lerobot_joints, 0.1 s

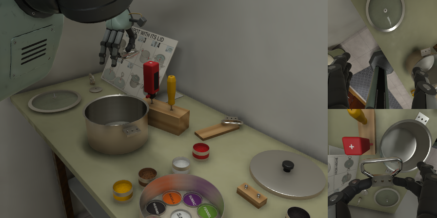R joints 114 8 -122 90 -61 24 1, 551 -30 263, 1 0 -100, -98 17 -1, 39, tips 0 -29 130, 23 78 145, 0 27 131, -23 78 145. L joints 126 48 -125 125 -71 15 -84, 442 250 292, 0 1 -100, 41 -91 -1, 126, tips 0 76 145, 23 -74 147, 0 -74 147, -23 -74 147. Torso joints 885. Base. Camera -328 -488 588, 83 30 -47, 34 -94 0
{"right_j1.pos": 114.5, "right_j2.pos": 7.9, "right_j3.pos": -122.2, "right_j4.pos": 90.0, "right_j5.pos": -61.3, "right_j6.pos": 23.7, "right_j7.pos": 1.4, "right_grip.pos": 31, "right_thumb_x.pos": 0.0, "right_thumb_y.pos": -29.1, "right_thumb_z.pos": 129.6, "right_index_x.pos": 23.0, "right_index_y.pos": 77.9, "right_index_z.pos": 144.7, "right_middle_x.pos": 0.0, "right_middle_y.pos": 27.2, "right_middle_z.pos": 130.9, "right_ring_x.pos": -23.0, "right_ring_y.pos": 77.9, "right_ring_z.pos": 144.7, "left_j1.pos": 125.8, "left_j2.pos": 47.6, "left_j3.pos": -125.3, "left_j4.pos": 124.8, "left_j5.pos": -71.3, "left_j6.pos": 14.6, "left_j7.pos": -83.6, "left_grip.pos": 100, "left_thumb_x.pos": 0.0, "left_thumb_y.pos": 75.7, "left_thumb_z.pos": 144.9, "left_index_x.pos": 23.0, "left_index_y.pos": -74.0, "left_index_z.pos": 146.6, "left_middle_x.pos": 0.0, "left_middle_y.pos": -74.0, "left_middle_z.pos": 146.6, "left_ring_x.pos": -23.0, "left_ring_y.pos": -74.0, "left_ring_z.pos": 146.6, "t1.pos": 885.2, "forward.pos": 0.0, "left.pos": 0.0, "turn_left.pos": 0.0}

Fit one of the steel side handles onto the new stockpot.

{"right_j1.pos": 115.6, "right_j2.pos": 4.9, "right_j3.pos": -124.1, "right_j4.pos": 89.6, "right_j5.pos": -58.1, "right_j6.pos": 25.4, "right_j7.pos": -12.7, "right_grip.pos": 19, "right_thumb_x.pos": 0.0, "right_thumb_y.pos": -19.6, "right_thumb_z.pos": 125.4, "right_index_x.pos": 23.0, "right_index_y.pos": 78.0, "right_index_z.pos": 144.7, "right_middle_x.pos": 0.0, "right_middle_y.pos": 11.7, "right_middle_z.pos": 124.4, "right_ring_x.pos": -23.0, "right_ring_y.pos": 78.0, "right_ring_z.pos": 144.7, "left_j1.pos": 125.8, "left_j2.pos": 47.6, "left_j3.pos": -125.3, "left_j4.pos": 124.8, "left_j5.pos": -71.2, "left_j6.pos": 14.5, "left_j7.pos": -83.6, "left_grip.pos": 100, "left_thumb_x.pos": 0.0, "left_thumb_y.pos": 75.7, "left_thumb_z.pos": 144.9, "left_index_x.pos": 23.0, "left_index_y.pos": -74.0, "left_index_z.pos": 146.6, "left_middle_x.pos": 0.0, "left_middle_y.pos": -74.0, "left_middle_z.pos": 146.6, "left_ring_x.pos": -23.0, "left_ring_y.pos": -74.0, "left_ring_z.pos": 146.6, "t1.pos": 886.0, "forward.pos": 0.1, "left.pos": 0.2, "turn_left.pos": 0.0}
